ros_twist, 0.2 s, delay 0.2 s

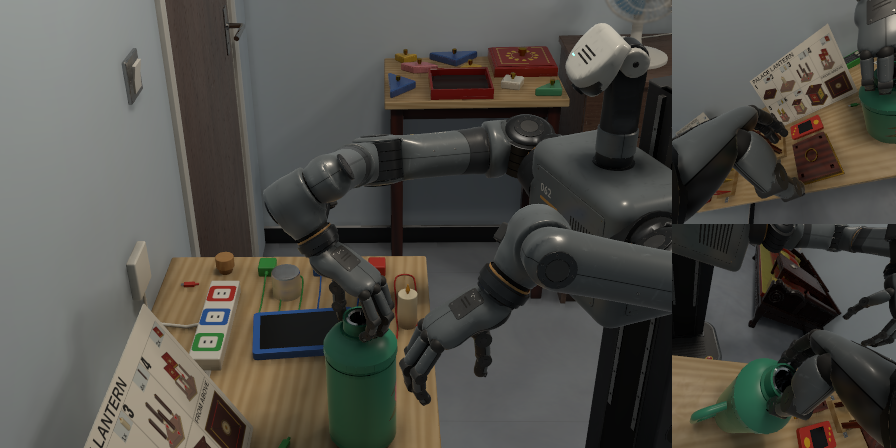R 523 68 1015, -1 0 -100, -63 78 0, 47, tips 17 12 124, 26 75 125, 6 77 125, -15 71 121. L 487 311 1089, -1 1 -100, -100 8 1, 70, tips 17 -4 123, 28 -90 125, 6 -90 125, -16 -90 121. Camera 863 1085 1818, -25 -83 -51, -95 31 -4

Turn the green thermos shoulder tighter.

right_twist: {linear: {x: 0.000, y: -0.003, z: -0.007}, angular: {x: 0.01, y: 0.00, z: -1.88}}
right_gripper: {position: 0.030}
right_thumb: {thumb_x: 0.000, thumb_y: 0.000, thumb_z: 0.000}
right_index: {index_x: 0.000, index_y: -0.006, index_z: -0.002}
right_middle: {middle_x: 0.000, middle_y: -0.015, middle_z: -0.006}
right_ring: {ring_x: 0.000, ring_y: 0.000, ring_z: 0.000}
left_twist: {linear: {x: -0.001, y: 0.001, z: 0.000}, angular: {x: 0.00, y: 0.00, z: 0.00}}
left_gripper: {position: 0.070}
left_thumb: {thumb_x: 0.000, thumb_y: 0.000, thumb_z: 0.000}
left_index: {index_x: 0.000, index_y: 0.000, index_z: 0.000}
left_middle: {middle_x: 0.000, middle_y: 0.000, middle_z: 0.000}
left_ring: {ring_x: 0.000, ring_y: 0.000, ring_z: 0.000}
